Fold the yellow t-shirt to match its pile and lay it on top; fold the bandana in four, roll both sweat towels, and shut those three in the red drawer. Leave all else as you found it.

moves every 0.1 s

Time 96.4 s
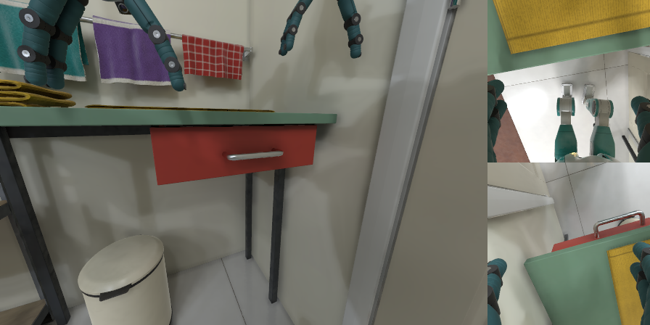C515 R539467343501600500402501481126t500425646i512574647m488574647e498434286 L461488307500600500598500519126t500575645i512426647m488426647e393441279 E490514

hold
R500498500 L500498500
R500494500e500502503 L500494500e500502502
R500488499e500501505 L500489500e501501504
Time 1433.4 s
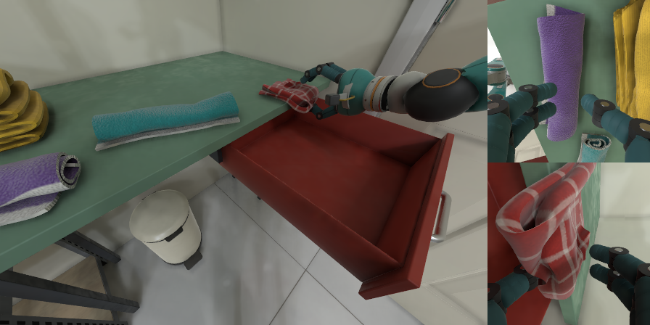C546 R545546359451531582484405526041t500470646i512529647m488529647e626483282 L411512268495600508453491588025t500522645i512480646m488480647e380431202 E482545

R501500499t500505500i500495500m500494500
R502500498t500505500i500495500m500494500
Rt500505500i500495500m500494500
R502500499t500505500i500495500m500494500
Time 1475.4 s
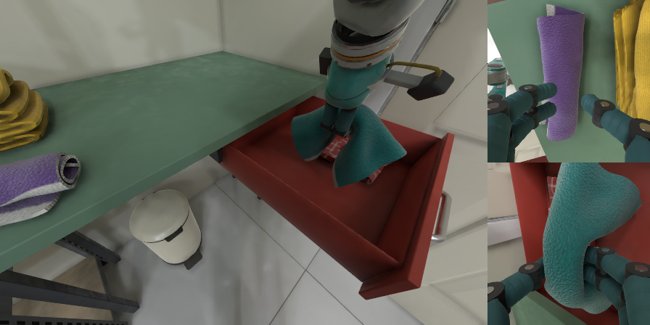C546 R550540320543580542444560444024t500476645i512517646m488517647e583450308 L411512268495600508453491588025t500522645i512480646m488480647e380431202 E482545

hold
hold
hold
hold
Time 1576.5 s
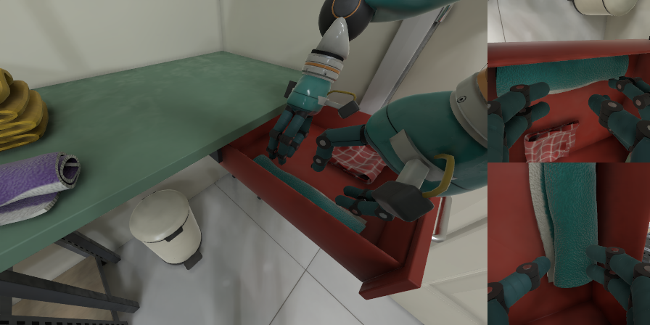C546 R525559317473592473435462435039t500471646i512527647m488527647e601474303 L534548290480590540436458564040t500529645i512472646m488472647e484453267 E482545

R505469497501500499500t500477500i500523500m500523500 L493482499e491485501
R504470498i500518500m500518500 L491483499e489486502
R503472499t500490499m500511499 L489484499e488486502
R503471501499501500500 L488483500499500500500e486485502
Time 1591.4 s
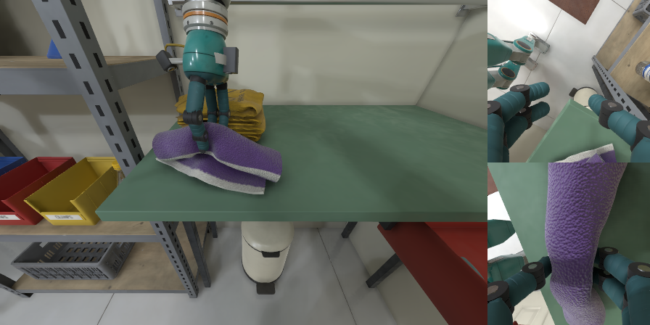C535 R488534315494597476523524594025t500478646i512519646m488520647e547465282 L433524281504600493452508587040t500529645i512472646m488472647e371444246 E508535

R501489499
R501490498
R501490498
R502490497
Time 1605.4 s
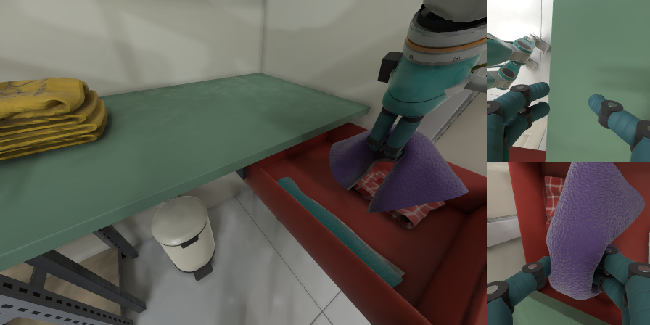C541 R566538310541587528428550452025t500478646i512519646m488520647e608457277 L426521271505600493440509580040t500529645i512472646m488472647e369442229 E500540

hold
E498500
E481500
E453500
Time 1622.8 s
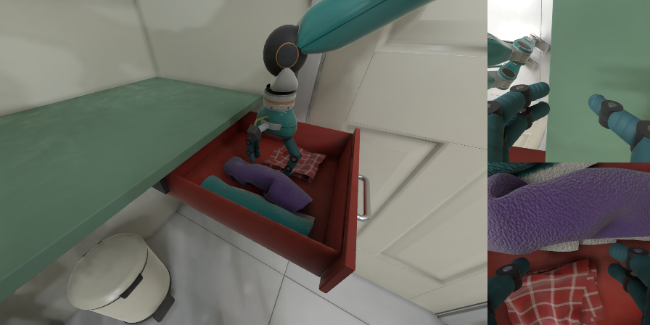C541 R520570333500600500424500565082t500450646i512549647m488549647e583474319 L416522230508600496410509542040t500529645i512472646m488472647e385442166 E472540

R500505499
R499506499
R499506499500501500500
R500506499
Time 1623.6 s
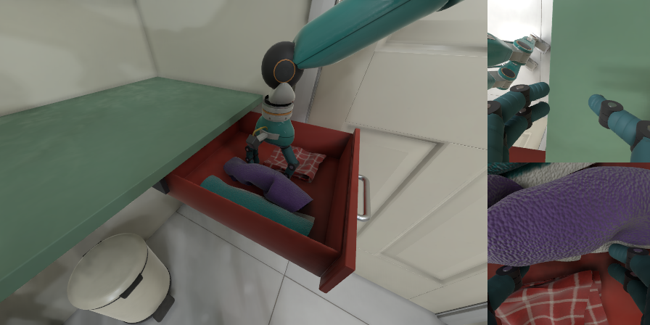C541 R519575332500600500425500566082t500450646i512549647m488549647e581477319 L416522230508600496410509542040t500529645i512472646m488472647e385442166 E472540

R499506499
hold
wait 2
Rt500499499
Rt500495499i500505499m500504499
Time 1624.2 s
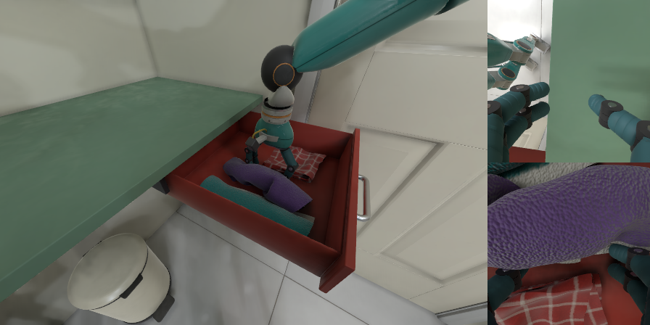C541 R519576332500600500425500566083t500450646i512549647m488549647e581478319 L416522230508600496410509542040t500529645i512472646m488472647e385442166 E472540

R501502500t500485499i500515499m500512500
Rt500475498i500526498m500519500
R502501501500499500500t500475497i500528497m500517500
R502501501500498500500t500486499i500520497m500510500
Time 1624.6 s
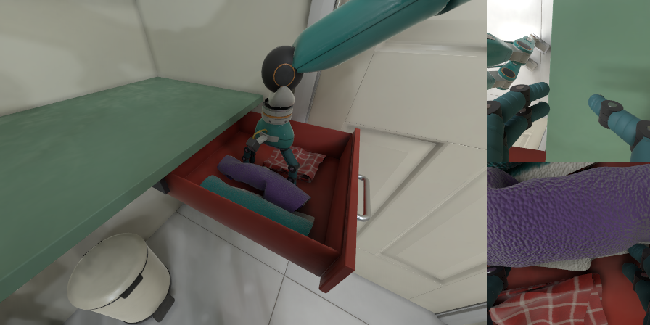C541 R519576332500600500424500565126t500426644i512574645m488568647e581478319 L416522230508600496410509542040t500529645i512472646m488472647e385442166 E472540

Rt500497501i500512497m500506500
R501500500499498500500t500501501i500499501
R502500501t500503501i500491503
R502500501500499500500t500503501
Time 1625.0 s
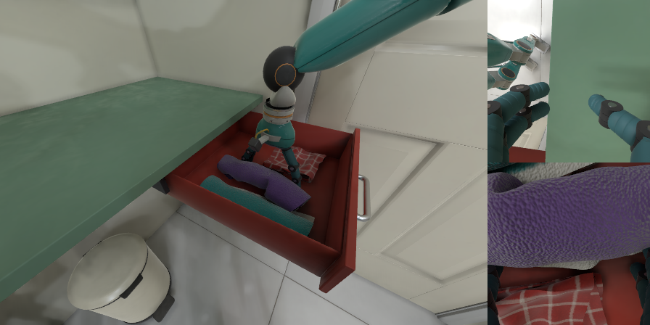C541 R520576332500600500422500563126t500423644i512580645m488574647e582478319 L416522230508600496410509542040t500529645i512472646m488472647e385442166 E472540

R501500501501498500500t500503501i500494502
R501501501i500496501
R502501501500499500500t500502501
R502501501500498500500i500497501
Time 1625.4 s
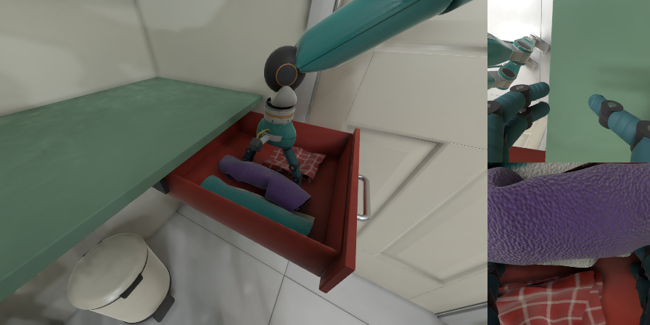C541 R521576333500600500421500561126t500425645i512574646m488574647e582478319 L416522230508600496410509542040t500529645i512472646m488472647e385442166 E472540

R502501501500498500500
Ri500498501
R502501501500499500500
R502501501500498500500t500502501
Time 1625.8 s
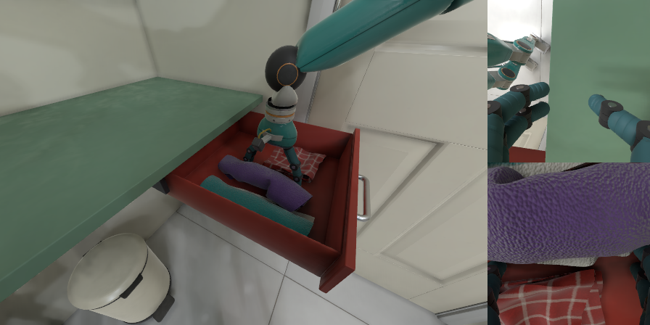C541 R521576333500600500420500560126t500425645i512574646m488574647e582478319 L416522230508600496410509542040t500529645i512472646m488472647e385442166 E472540

R502501501500498500500
R502501501
R502501501500499500500
Ri500499501
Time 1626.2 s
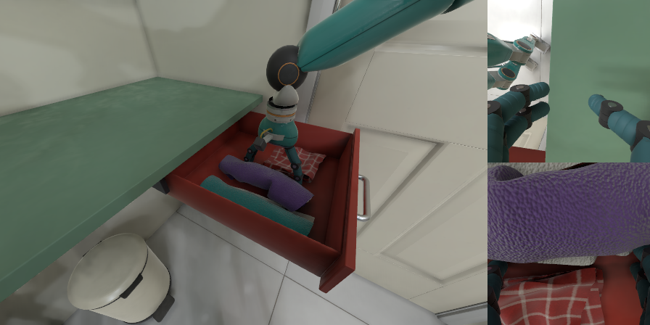C541 R521576333500600500418500558126t500426646i512574647m488574647e583477318 L416522230508600496410509542040t500529645i512472646m488472647e385442166 E472540

hold
hold
hold
R501497500t500508500i500491500m500492500e499495501
R501493501t500511500i500488500m500488500
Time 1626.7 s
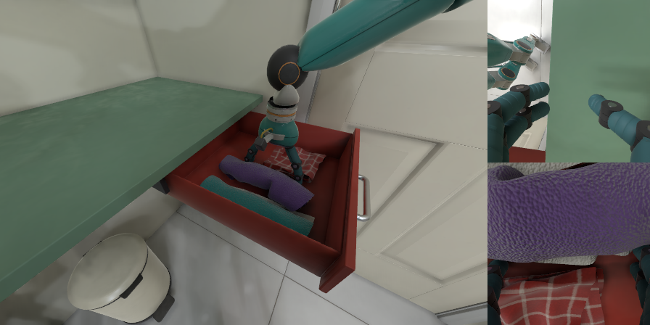C541 R522575333500600500418500558126t500428646i512571647m488571647e583477319 L416522230508600496410509542040t500529645i512472646m488472647e385442166 E472540

R500491502t500510499i500490499m500490499
R500490501t500508499i500491499m500491499
R501490501t500506499i500497499m500497499
R502491502t500505500i500496500m500496500
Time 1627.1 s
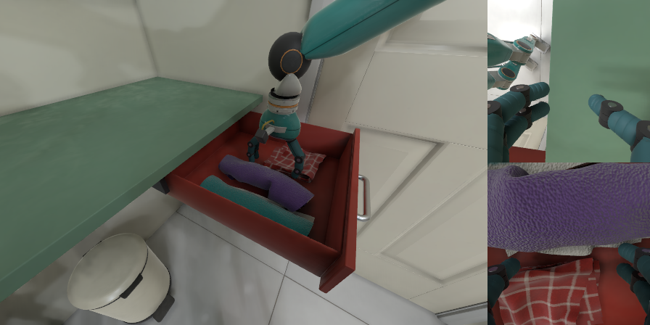C541 R522571334500600500418500558100t500441646i512558647m488558647e584474319 L416522230508600496410509542040t500529645i512472646m488472647e385442166 E472540

R502492504500499500500t500499501i500496501m500496501
R502492505t500498500i500498500m500497500
R502492505500499500500t500499500i500498500m500498500
R503493506t500507500i500494500m500495500
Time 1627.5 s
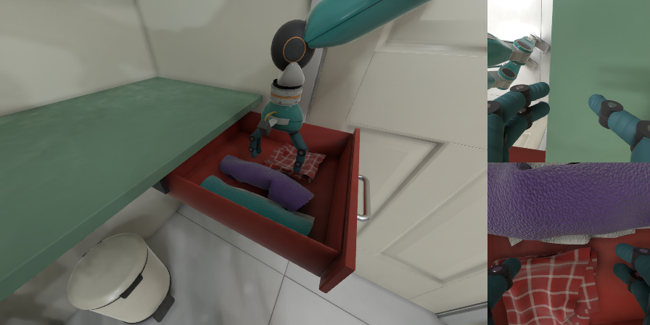C541 R523568336500600500418500557098t500441646i512555647m488555647e585472318 L416522230508600496410509542040t500529645i512472646m488472647e385442166 E472540

R503493506500499500500t500502500i500499500m500499500
R503493506t500501500i500502500m500502500
R503494506500499500500m500503500
R504494506
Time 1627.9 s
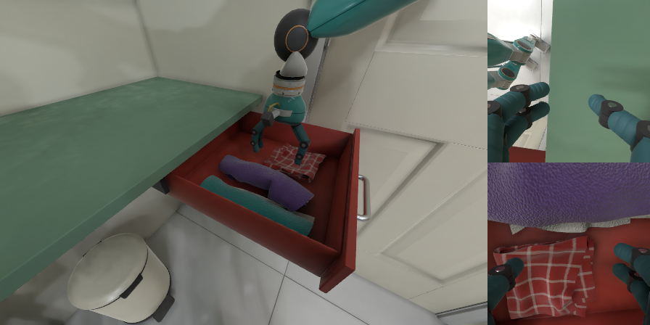C541 R524565338500600500417500555095t500443646i512555647m488555647e587470318 L416522230508600496410509542040t500529645i512472646m488472647e385442166 E472540

R504494506
R503494506
R503494506500499499500
R503493506
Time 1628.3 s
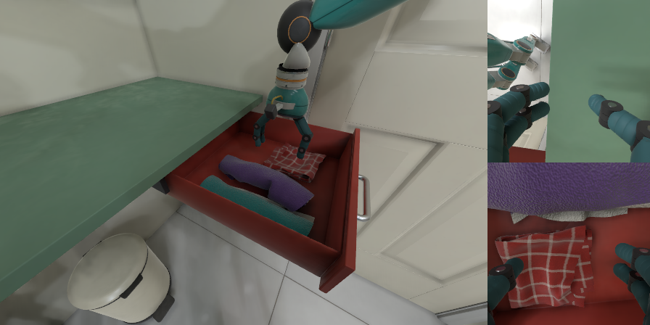C541 R526562341500600500416500555095t500443646i512556647m488555647e588469318 L416522230508600496410509542040t500529645i512472646m488472647e385442166 E472540

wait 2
R500500500
hold
R500500500t500501500
R499502497500501500500i500499500m500499500
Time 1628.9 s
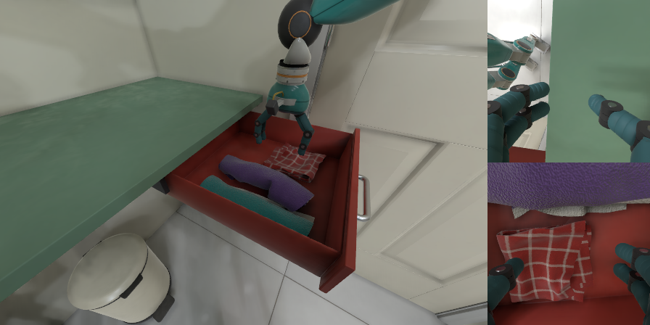C541 R526561342500600500416500555094t500444646i512556647m488555647e588468318 L416522230508600496410509542040t500529645i512472646m488472647e385442166 E472540

R498503494500502500500
R498504492500502500500
R497503492500502501500
R497503492500502500500
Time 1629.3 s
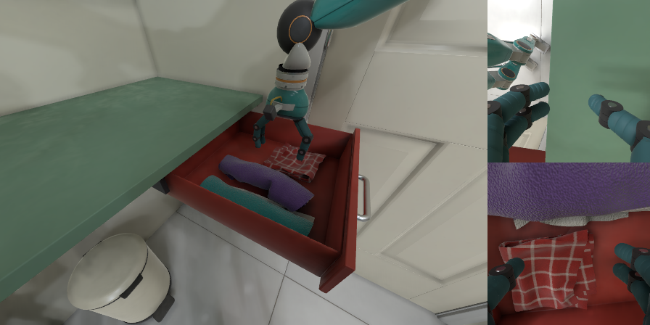C541 R525562338500600500418500557094t500444646i512555647m488555647e588469318 L416522230508600496410509542040t500529645i512472646m488472647e385442166 E472540

R498504492500502500500
R498504492500503500500
R498504492500503500500
R498505493500503500500
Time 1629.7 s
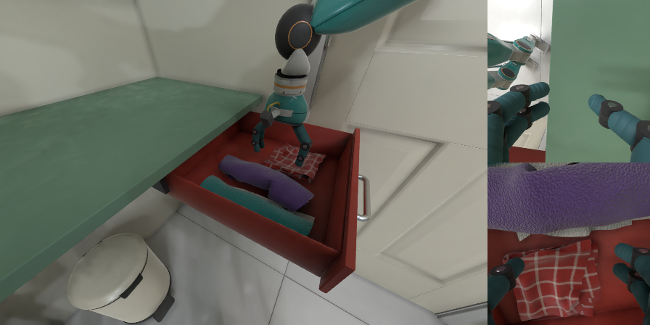C541 R524564335500600500420500561094t500444646i512555647m488555647e587470318 L416522230508600496410509542040t500529645i512472646m488472647e385442166 E472540

R498506493500503500500
R498506494500504500500
R498507495500504500500e496501501
R499508497
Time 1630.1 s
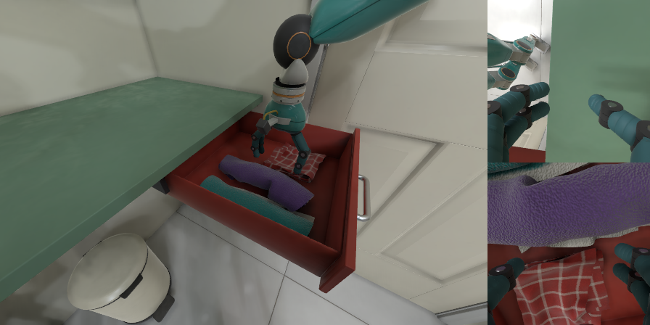C541 R523567332500600500424500565094t500444646i512555647m488555647e586471318 L416522230508600496410509542040t500529645i512472646m488472647e385442166 E472540

R499508499
R500509499
R499509499
R499509499
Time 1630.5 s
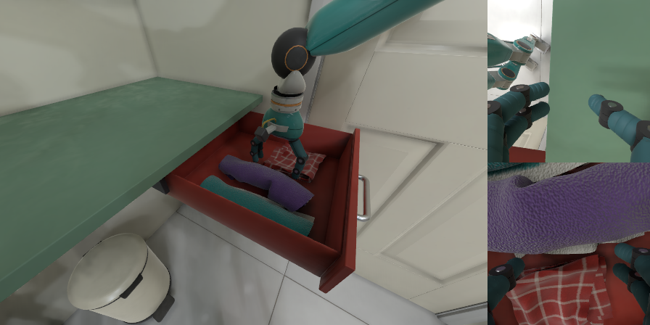C541 R523571332500600500424500565094t500444646i512555647m488555647e585473318 L416522230508600496410509542040t500529645i512472646m488472647e385442166 E472540

R500509499
R500509499
R499508498
R498508498t500502500i500498500m500499500
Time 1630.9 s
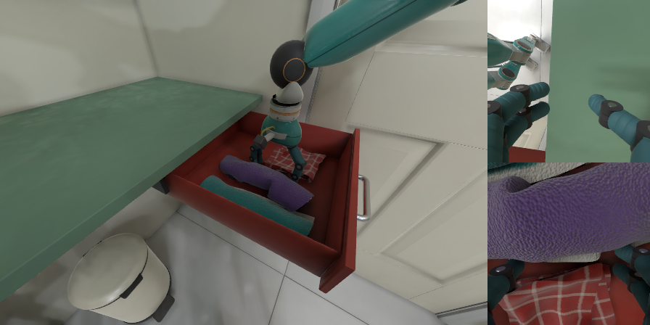C541 R523575331500600500424500565093t500444646i512555647m488555647e584476318 L416522230508600496410509542040t500529645i512472646m488472647e385442166 E472540

R499508498t500505500i500496500m500496500
R500505498t500505500
R500502499
Rt500502500
Rt500501500
Rt500500501i500499500m500501500
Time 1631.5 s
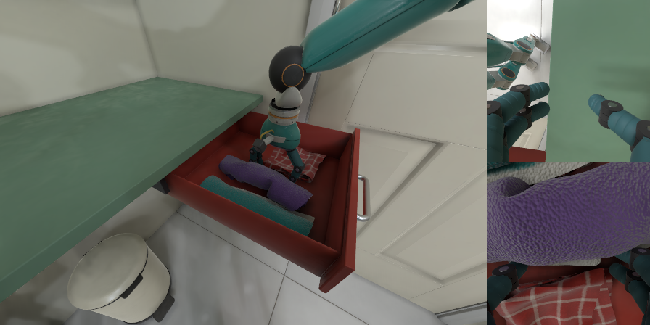C541 R522576331500600500424500565087t500448646i512553647m488551647e584477318 L416522230508600496410509542040t500529645i512472646m488472647e385442166 E472540

R501502499500499500500t500495501i500504501m500506501
R502502499t500485501i500510501m500512501
R503502500500498500500t500480500i500519500m500519500
Rt500484499i500515500m500513500
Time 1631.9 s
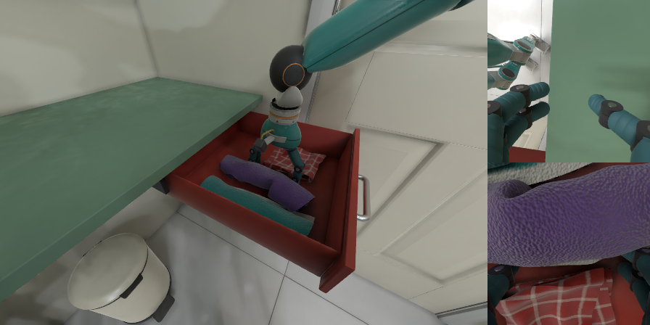C540 R523576331500600500423500563113t500434647i512563648m488564648e584477318 L416522230508600496410509542040t500529645i512472646m488472647e385442166 E472540

R503503499500498500500t500490498i500514498m500510498
R503502499500498500500t500492497i500509498m500504499
R503502500500498500500
R502501500500498500500
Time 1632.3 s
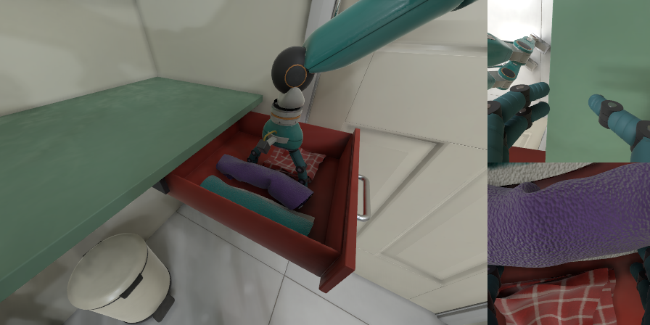C541 R524576331500600500421500561126t500422644i512579645m488574647e584477318 L416522230508600496410509542040t500529645i512472646m488472647e385442166 E472540

R502500500500498500500t500500499i500499501
R502500500500498500500t500502501i500498501
R502501500500498500500t500502501i500496501
R502501500500498500500t500503501i500496501
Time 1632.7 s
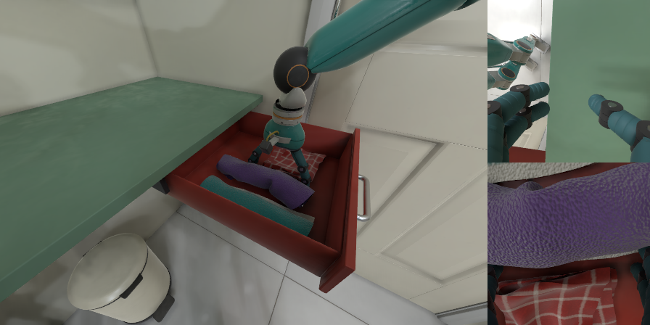C541 R524576331500600500419500559126t500423644i512578645m488574646e585476318 L416522230508600496410509542040t500529645i512472646m488472647e385442166 E472540

Rt500503501i500496501
R501501500t500503501i500496501
Rt500502502i500496502
Rt500502502i500496502
Rt500503502
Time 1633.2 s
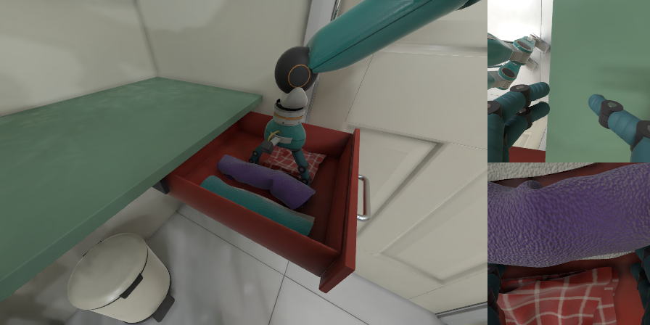C541 R525576331500600500418500558126t500425645i512575646m488574646e586476318 L416522230508600496410509542040t500529645i512472646m488472647e385442166 E472540

Ri500496501
Ri500496501
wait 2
R501498501t500505500i500494500m500495500
R501494501500499500500t500512500i500487500m500488500
R500491502m500488500
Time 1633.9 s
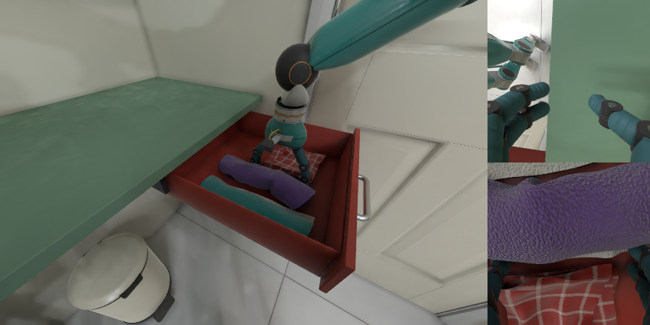C541 R525575331500600500418500558119t500431646i512566647m488568647e586475318 L416522230508600496410509542040t500529645i512472646m488472647e385442166 E472540

R500490502t500509499i500489500m500489500
R501490502499499501500t500507500i500496500m500496500
R501491503497499502500t500506500i500496500m500496500
R501492504495499503500t500505500i500496500m500496500
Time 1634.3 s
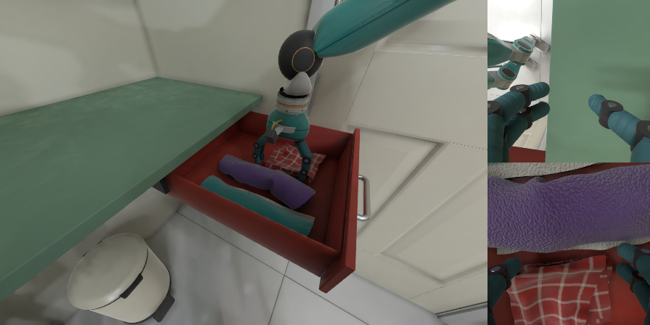C541 R526571332499600498418500557099t500442646i512557647m488558647e588473318 L416522230508600496410509542040t500529645i512472646m488472647e385442166 E472540

R501492505493498503500t500500499m500496500
R502492505493498503500t500500499i500498500
R501493505494498504500t500499500i500498500
R500493506494499504500t500506501i500494500m500494500
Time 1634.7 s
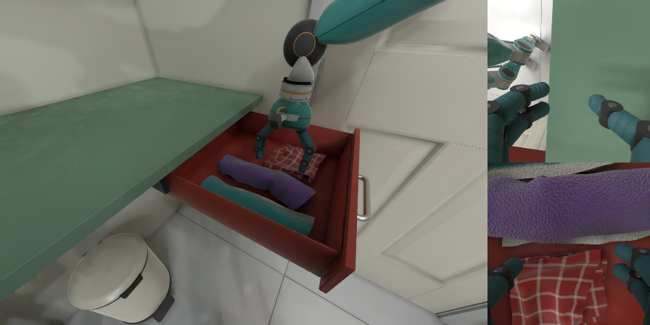C541 R526567334494599488416501554094t500443645i512554647m488555647e590472317 L416522230508600496410509542040t500529645i512472646m488472647e385442166 E472540

R500493506494499503500t500502500i500499500m500499500
R500493506495498503500i500502500
R501493506495498503500e499497501
R501492507495499503500
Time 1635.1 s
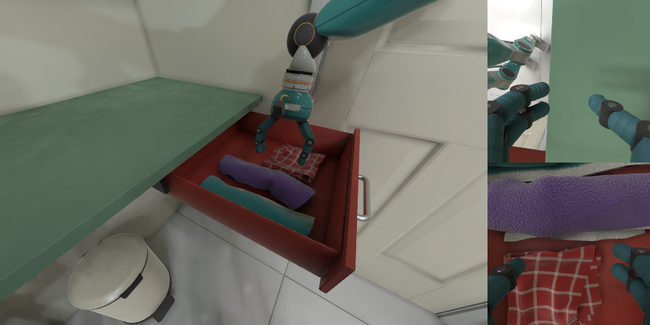C541 R526564336489597480415501552091t500445646i512553647m488553647e590472317 L416522230508600496410509542040t500529645i512472646m488472647e385442166 E472540

R500493506495499502500
R500496503
R500499501499500501500
hold
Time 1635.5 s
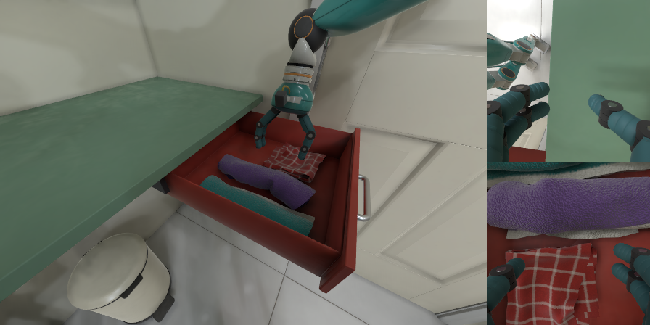C541 R526562338487596476414501551091t500445645i512554647m488553647e590472317 L416522230508600496410509542040t500529645i512472646m488472647e385442166 E472540

hold
R499501497502501498500t500498500i500501500m500502500
R498502495504503497500
R497503495505504497500t500499500i500501500
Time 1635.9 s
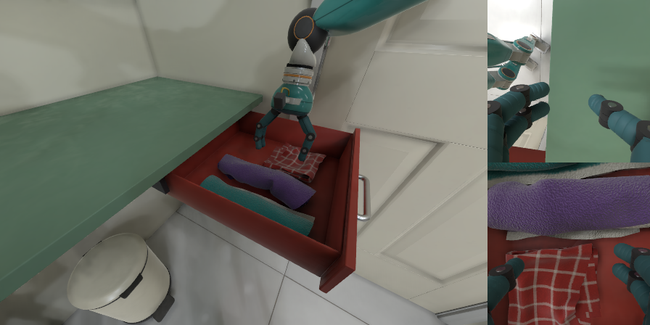C541 R526562337489597479415502553093t500444646i512554647m488554647e590471317 L416522230508600496410509542040t500529645i512472646m488472647e385442166 E472540

R498503495505504497500
R498503495504504497500
R498503495504504498500
R498503495505504497500
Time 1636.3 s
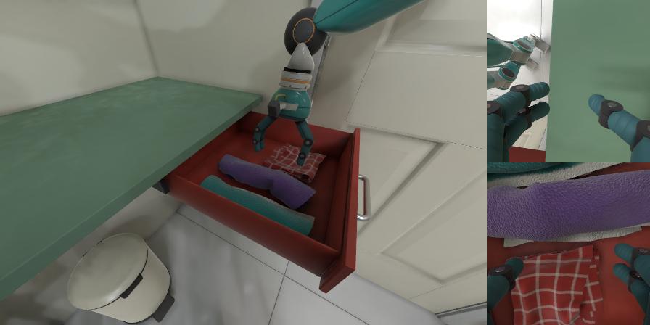C541 R525564335491599486419501558094t500444645i512555647m488555647e590470317 L416522230508600496410509542040t500529645i512472646m488472647e385442166 E472540

R498503496505504497500
R498503496505503497500
R498503496504503497500
R498503497504504497500
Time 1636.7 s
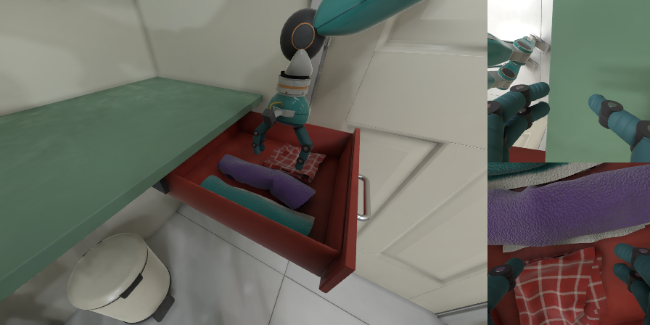C541 R524565334496600493422501563094t500444645i512555647m488555647e588470318 L416522230508600496410509542040t500529645i512472646m488472647e385442166 E472540

R499504497504504497500
R499504498504503497500
R499505498504503498500
R499507498
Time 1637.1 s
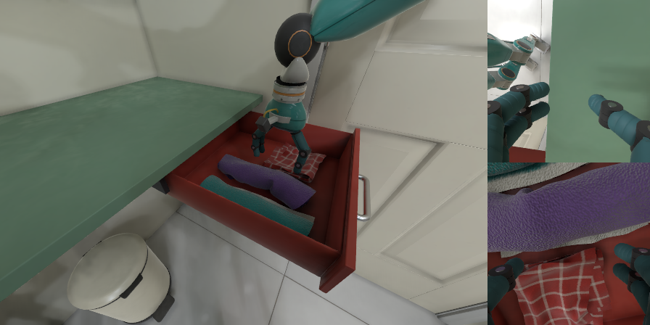C541 R523567333499600500426500567094t500444645i512555647m488555647e586470318 L416522230508600496410509542040t500529645i512472646m488472647e385442166 E472540

R500508498
R500509499500500499500
R499509499
R499509499
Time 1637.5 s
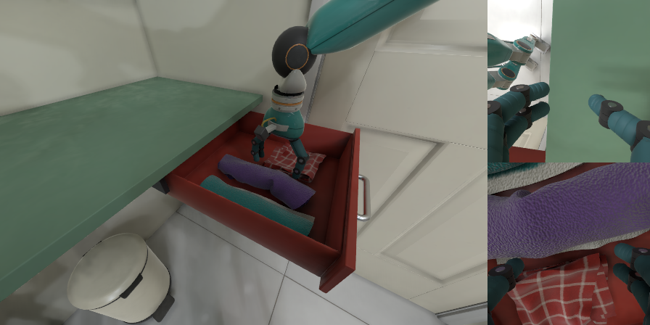C541 R523570332500600500426500567094t500444645i512555647m488555647e585472319 L416522230508600496410509542040t500529645i512472646m488472647e385442166 E472540

R499508499
R499508499
R499508499
R499509498e496502501
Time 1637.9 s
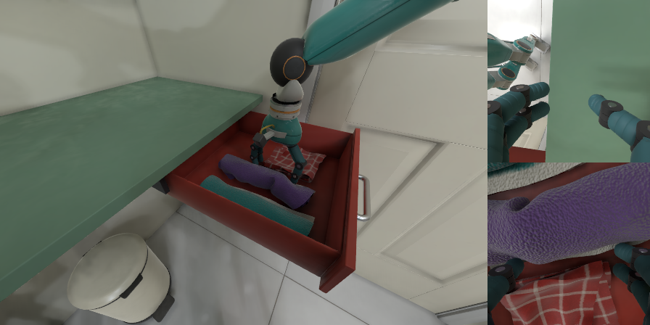C541 R523574332500600500426500567094t500444645i512555647m488555647e584475319 L416522230508600496410509542040t500529645i512472646m488472647e385442166 E472540

R499508498
R499505498
R500504498
hold
Ri500501500
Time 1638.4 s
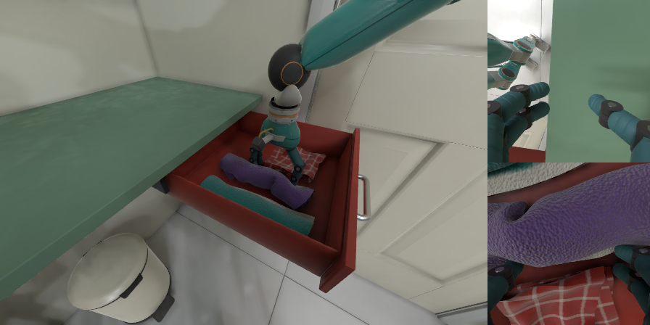C541 R523575331501600500426501567094t500444645i512555647m488555647e582475319 L416522230508600496410509542040t500529645i512472646m488472647e385442166 E472540

Rt500496501i500505500m500504500
R501503499t500488500i500515499m500512499
R502503499501499501500t500481500i500519500m500513501
R503504498501498501500i500517499
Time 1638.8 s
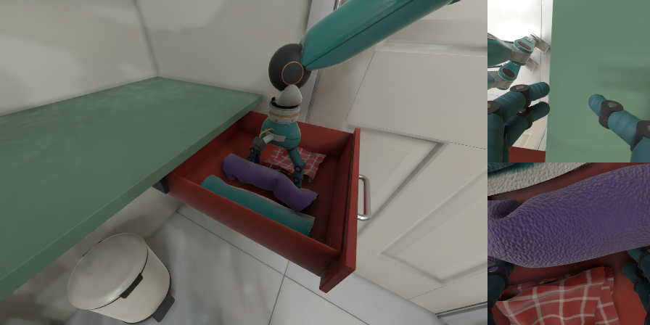C541 R523575331501600500425501566123t500429646i512572647m488568647e583475319 L416522230508600496410509542040t500529645i512472646m488472647e385442166 E472540

R504504498500497501500t500493500i500515496m500509500
R503502499t500498499
R503501499501498500500t500499500
R503501499501498500500t500500501i500502499
